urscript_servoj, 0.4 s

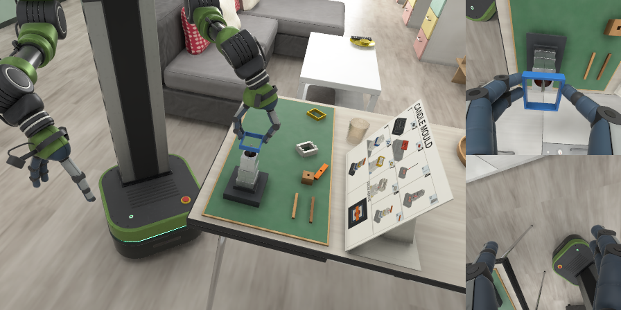R joints 14 11 83 37 -66 115, 600 -289 950, 13 -1 -99, -75 -66 -9, 126, tips 0 -75 146, 12 74 147, -12 74 147. L joints -6 10 87 -28 -67 -119, 600 199 961, 11 -12 -99, 67 74 -2, 51, tips 0 34 145, 12 -35 146, -12 -34 146. Torso joints 800. Base. Camera 1228 -200 1518, -67 36 -65, 43 90 6
servoj([0.2519, 0.1833, 1.4567, 0.6433, -1.1497, 2.0140]) # right
rq_move(0) # right
set_thumb([0.000, -0.075, 0.146]) # right
set_index([0.012, 0.074, 0.147]) # right
set_middle([-0.012, 0.074, 0.147]) # right
servoj([-0.1027, 0.1742, 1.5176, -0.4873, -1.1781, -2.0756]) # left
rq_move(151) # left
set_thumb([0.000, 0.034, 0.145]) # left
set_index([0.012, -0.035, 0.146]) # left
set_middle([-0.012, -0.034, 0.146]) # left
set_torso([0.800])
set_base([0.000, 0.000, 0.0000])

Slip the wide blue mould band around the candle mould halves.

servoj([-0.1075, 0.1790, 1.4377, -0.4945, -1.0937, -2.0540]) # left
rq_move(181) # left
set_thumb([0.000, 0.019, 0.142]) # left
set_index([0.012, -0.023, 0.145]) # left
set_middle([-0.012, -0.020, 0.143]) # left
set_base([0.000, 0.000, -0.0001])
